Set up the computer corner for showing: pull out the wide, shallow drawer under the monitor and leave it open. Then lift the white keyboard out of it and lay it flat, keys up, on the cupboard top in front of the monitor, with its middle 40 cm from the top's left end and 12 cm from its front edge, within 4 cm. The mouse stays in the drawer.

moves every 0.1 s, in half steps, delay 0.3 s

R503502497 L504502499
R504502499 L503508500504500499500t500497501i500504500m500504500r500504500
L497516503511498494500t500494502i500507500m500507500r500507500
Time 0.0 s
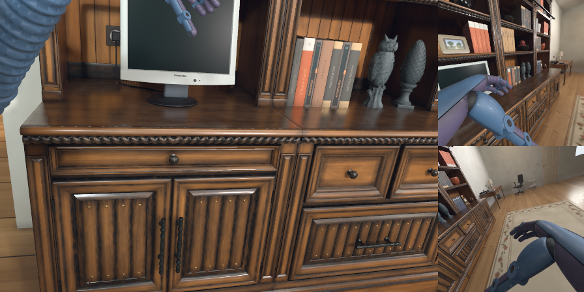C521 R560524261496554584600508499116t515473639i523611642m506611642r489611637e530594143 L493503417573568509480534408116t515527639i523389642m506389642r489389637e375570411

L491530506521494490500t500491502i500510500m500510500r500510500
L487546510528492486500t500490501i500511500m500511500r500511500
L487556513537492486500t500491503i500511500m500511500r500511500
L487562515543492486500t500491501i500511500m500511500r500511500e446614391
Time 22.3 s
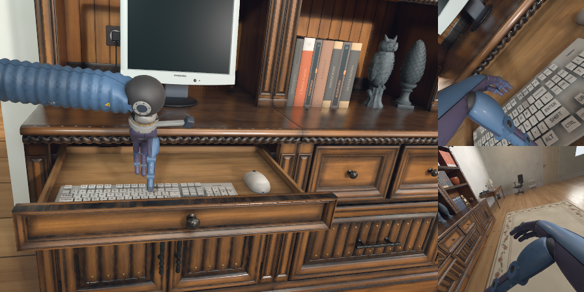C521 R560524261496554584600508499116t515473639i523611642m506611642r489611637e530594143 L466603446504599483523483404116t515527639i523389642m506389642r489389638e349538414

L515508455
L515506449m500503501r500501500
L513506451i500503501m500504501e490500496
L510508459i500504501
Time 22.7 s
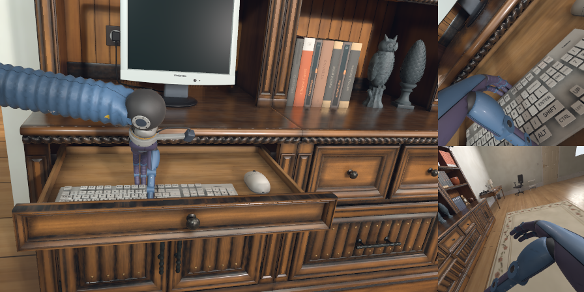C521 R560524261496554584600508499116t515473639i523611642m506611642r489611637e530594143 L468608440504599484523483404116t515527639i523387642m506386642r489387637e351537415

L509508469
L506508483m500504501
Li499505501
Li499507502m501508502r500503501
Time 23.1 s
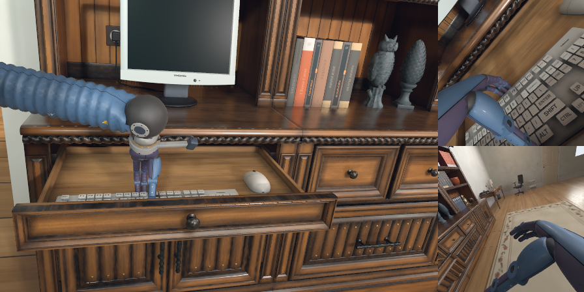C521 R560524261496554584600508499116t515473639i523611642m506611642r489611637e530594142 L469609432504599484523484404116t515527639i523386642m506386641r489387637e353535416

Li499508502r500504501
Li499509502m501509502
L503498494492500497500m500510502r500505501
L503480497482500496500i499510502
L503464500475500494500m500511502
L501458501473500493500i499511503m500512502r500506501
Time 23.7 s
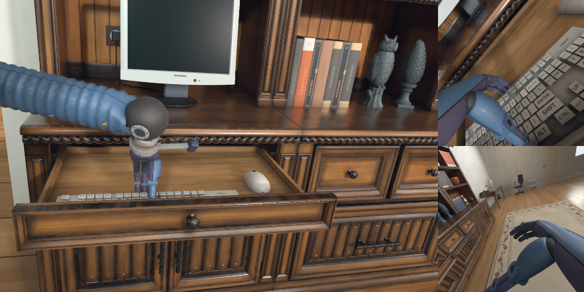C521 R560524261496554584600508499116t515473639i523611642m506611642r489611637e530594143 L470609432503599485523484404116t515527639i523386641m506385641r489386637e353536416

L501458501473500493500i500512503m500513501
L503460500475500494500i500513503r500506501
L503462500475500494500m500514501
L501464499475500494500i499514503m500514501
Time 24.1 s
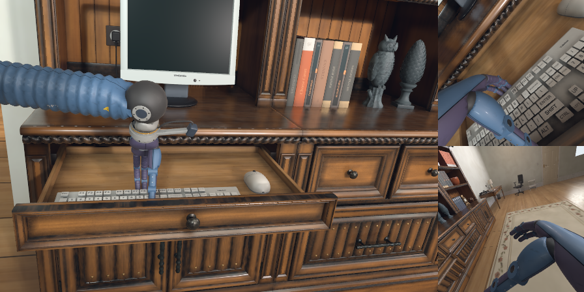C521 R560524261497554584600508499116t515473639i523611642m506611642r489611637e530594142 L469602432508595469522468408116t515527639i523386641m506385642r489387637e350540413

L501466499472500494500i499514503m500514502
L503468497472500494500i499514503m500514502
L503470497472500494500i499514503m500514502
L503470497472500494500i499514503m500514502
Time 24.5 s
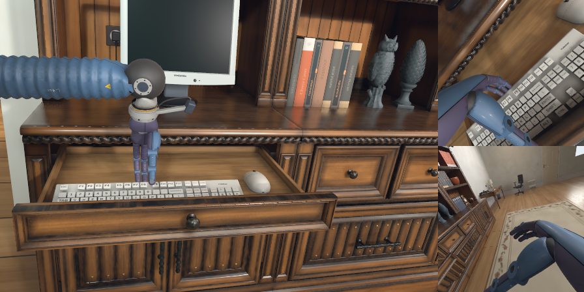C521 R560524261496554584600508499116t515473639i523611642m506611642r489611637e530594142 L469594433512588454521452415116t515527639i523387642m506387641r489390637e349542413

L501472496472500494500r500501501
L503474494470500493500m500513501r500497500
L503476494470502493500i499512502e490512493
L504476493469502494500r500497499
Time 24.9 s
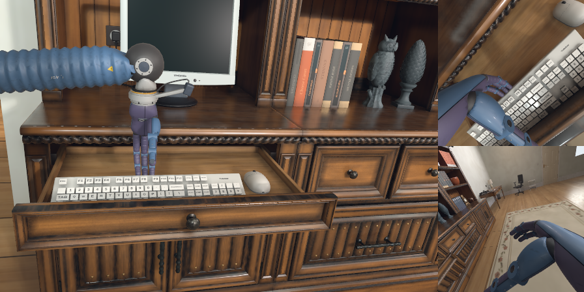C521 R560524261496554584600508499116t515473639i523611642m506611642r489611637e530594142 L469586434515578440519438424116t515527639i523389642m506389642r489392638e350544413

L503478492469500494500i500509502
L503478492469500494500m500509502
L503482492469502494500i500504502m501506502
L504484490469502491500i499501501m500504501
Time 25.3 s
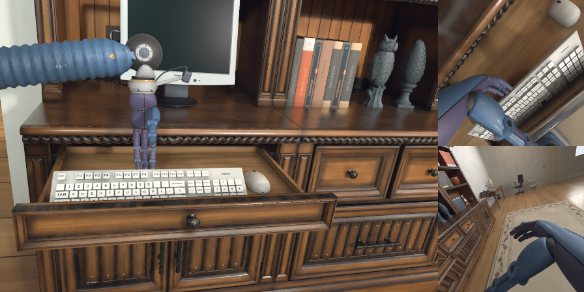C521 R560524261496554584600508499116t515473639i523611642m506611642r489611637e530594142 L469580434517568429516427434116t515527639i523393643m506392642r489389638e351543413

L504486490469500491500i499499500m500502501
L503486489469500494500i500497499m501500500
L503486489469500494500i500495499m501499500
L504488490470500493500i500493499m501497500
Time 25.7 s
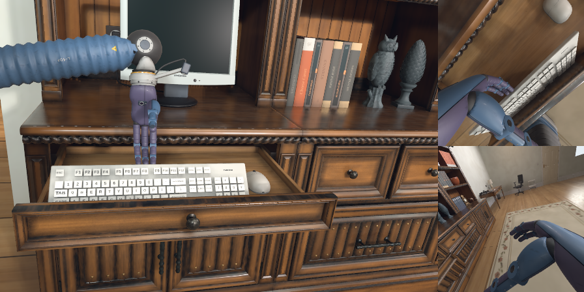C521 R560524261496554584600508499116t515473639i523611642m506611642r489611637e530594143 L469574434520554418512416448115t515527639i523398644m506396643r489389637e352544414

L504496490477500494500t500497501i500496499m500501500r500503500
L504510490490502498500i500497499m500501500r500506500
L504518487500502500500t500493503i500500499m500502500r500509500
L504518487504500501500
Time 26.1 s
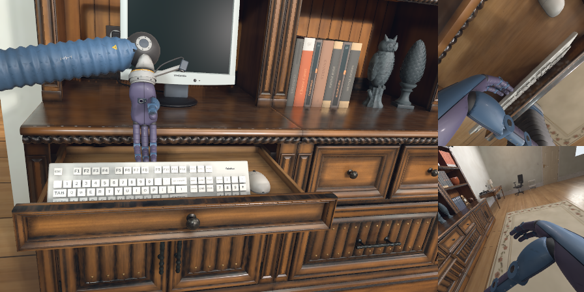C521 R560524261496554584600508499116t515473639i523611642m506611642r489611637e530594143 L470569432523535409508406466116t515527639i522397644m506394642r489389637e354546414

L504516487504500501500t500491503i501500500m500506500r500505500
L504510493504500501500r500506500
L503506494506500503500
L501506496508500503500m500503500r500504500
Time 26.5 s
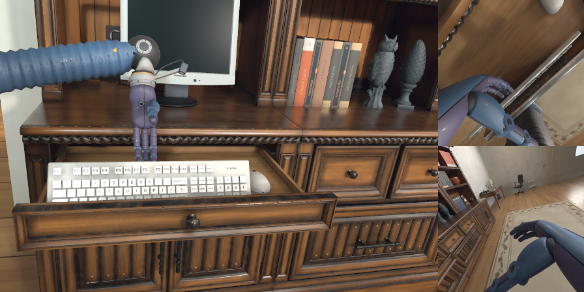C521 R560524261496554584600508499116t515473639i523611642m506611642r489611637e530594143 L470572431522537410509407464110t515521641i522397643m506396642r489397637e353546414

L501506496508500503500t500499500i500502500r500503500
L503508497507500501500
L504508496507500501500t500498500i500507500m500507500r500502500
L504506496508500503500t500495500r500505500
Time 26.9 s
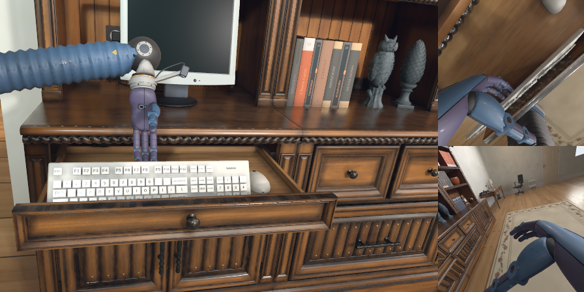C521 R560524261496554584600508499116t515473639i523611642m506611642r489611637e530594143 L470574430522543412510410458098t515514643i523401643m506401642r489403637e353546413

L504506496510500502500t500495500i500506500r500506500
L503506497510500502500t499495500i500505500m500504500r500506500
L503506497508500503500t499497500m500504500r500504500e483502491
L503506497508500503500t500497500i500504500r500503500
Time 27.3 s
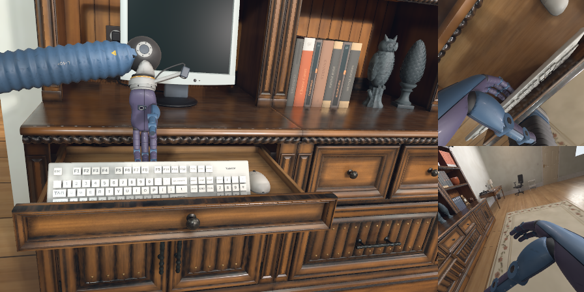C521 R560524261496554584600508499116t515473639i523611642m506611642r489611637e530594143 L470575430521548415512412454091t516512643i523405643m506405642r490406637e352546413

L503506497508500503500m500503500r500501500
L503506497507500501500t500496502i500504500m500503500r500501500
L503506497508500503500m500503500r500501500
L503506497508500503500t500498501i500504500m500503500
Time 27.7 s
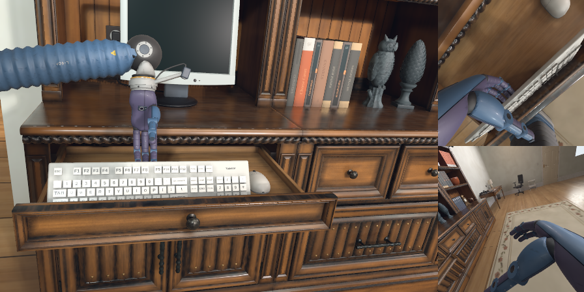C521 R560524261496554584600508499116t515473639i523611642m506611642r489611637e530594142 L470577430520555419513416447083t515507644i523410643m506409642r490412637e351545413

L503506497510500502500t500497499m500503500r500501500
L503506497508500500500t500495499i499504500m500503500r500501500
L503506497508500503500t500494499i499505499m500503499r500502500
L503506497508500503500t500494500i499505499m500503499
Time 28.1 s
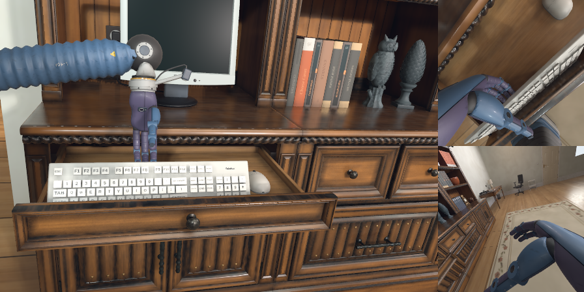C521 R560524261496554584600508499116t515473639i523611642m506611642r489611637e530594142 L470578430519560422514420442077t515504645i523412643m506412642r490413637e351544413

L503506500508500503500t500494500i500505499m500504499r500502500
L503504500507500501500t500494501i500506500m500504500r500502500
L503504500508500503500t500491501i500510500m500508500r500502500
L501504499510500502500t500490501i500511499m500508500r500502500
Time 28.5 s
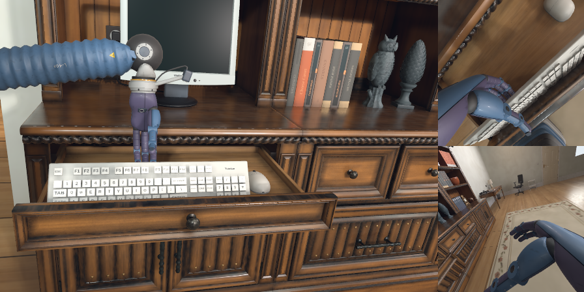C521 R560524261496554584600508499116t515473639i523611642m506611642r489611637e530594142 L470580430518565426515424437068t515498644i523415642m506414641r490414637e351544413

L501504499510500502500t500489501i499511499m500508500r500502500
L503504500508500503500t500488500i499512498m500509499r500503500
L503504500508500503500t500488500i499512498m500509499
L503504500508500503500t500487500i500513498m500510499r500503500
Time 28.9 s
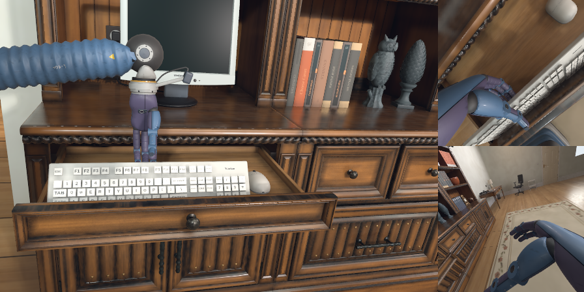C521 R560524261496554584600508499116t515473639i523611642m506611642r489611637e530594142 L470581431517569430517428433052t515489646i523422642m506421641r490416637e350544413

L501504501510500502500t501487500i500513498m500510499r500503500
L501504501510500502500t501486499i499513498m500510499r500503500
L503504500507500501500t501487498i499513497m500509499r500503500
Lt499516498i501497502m500498502r500513500
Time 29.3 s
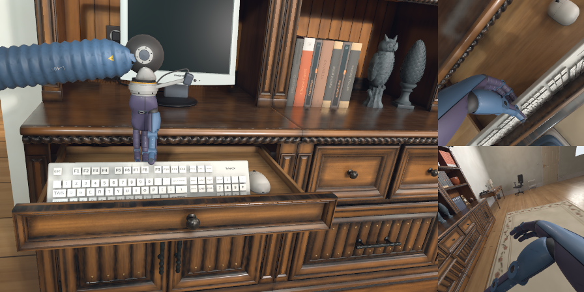C521 R560524261496554584600508499116t515473639i523611642m506611642r489611637e530594143 L470582431516575435518433428023t515472646i522435640m506433641r490420637e350543413

Lt499519498i501495502m500496502
Lt499520498i501494503m500495502r500510500
Lt500506499i500497501m500497501
Lt500501500i500499501
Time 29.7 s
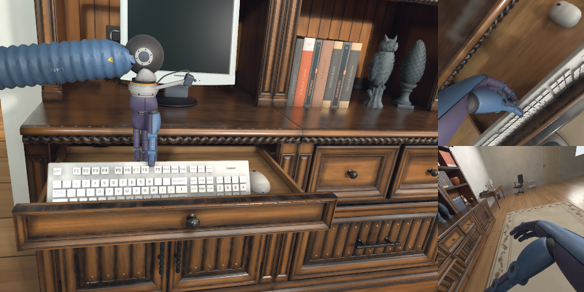C521 R560524261496554584600508499116t515473639i523611642m506611642r489611637e530594143 L470583432515577438518437425018t515472645i523439641m506439641r490429638e350543413

Lt500499500i500501500
L501502499t500496500i500502499m500501499
L501504501t500495500i500503499
L501504501t500495500
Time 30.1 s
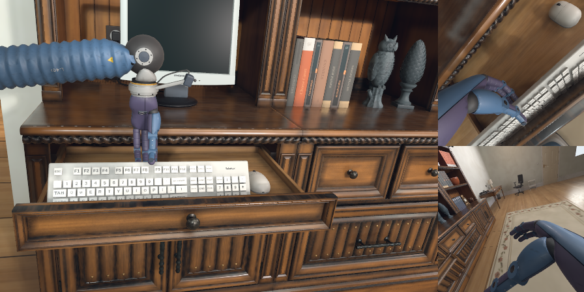C521 R560524261496554584600508499116t515473639i523611642m506611642r489611637e530594143 L470583432515577438518437425033t515482644i523433643m506433643r490434638e350543413

Lt500495500
Lt500495500
Lt500495500
Lt500496499
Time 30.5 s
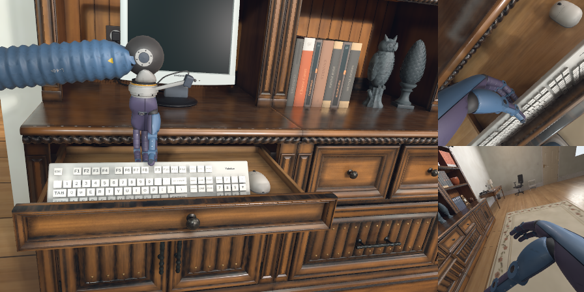C521 R560524261496554584600508499116t515473639i523611642m506611642r489611637e530594143 L469583432515577438518436425028t515477644i524435643m506434642r490434638e350543413

Lt500496499
Lt500496499
Lt500495499
Lt499495499
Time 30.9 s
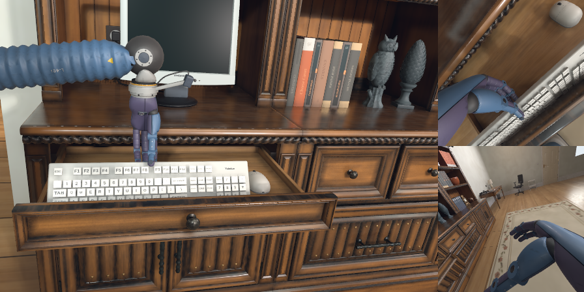C521 R560524261496554584600508499116t515473639i523611642m506611642r489611637e530594142 L469583432515577438518436425022t515471644i524435643m506434642r490434638e350543413

Lt499498500i499503499
Lt500490499i499508497m500503499r500502499
Lt502477497i498515495m500507498r500504499
Lt503465492i498520492m499510496r500505498
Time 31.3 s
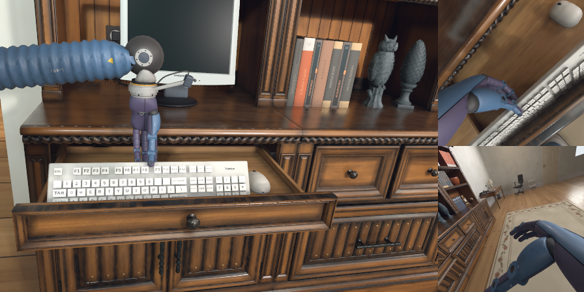C521 R560524261496554584600508499116t515473639i523611642m506611642r489611637e530594142 L469583432515577438518436425010t515461644i523435642m506435642r490435637e350543413

hold
Lt503467492i497522492m499512496
Lm500512496
Lt504468492
hold
L503494497508500503500
L503486497520500506500
L504480496527500507500
L504480496530500507500
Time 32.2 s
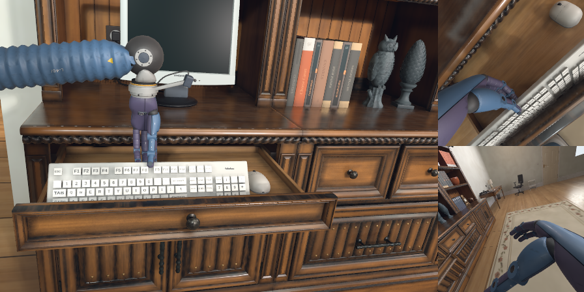C521 R560524261496554584600508499116t515473639i523611642m506611642r489611637e530594143 L469583432515578439518437424009t515459644i523435642m506435642r490435637e350543413

L503476497530500507500
L503478497527500507500
L504478496527500507500
L504478496530500507500
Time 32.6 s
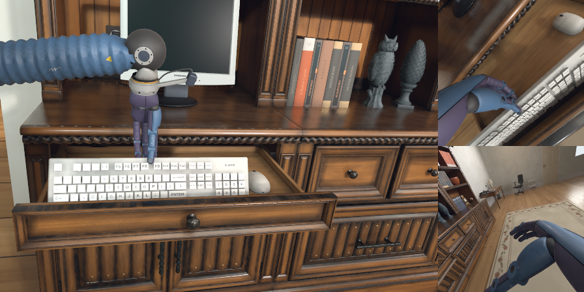C521 R560524261496554584600508499116t515473639i523611642m506611642r489611637e530594142 L469580433510590458521457412009t515459644i523436642m506435642r490435637e350540414

L504476496530500507500
L503476494527500507500
L503472494527500507500
L503470497528500506500
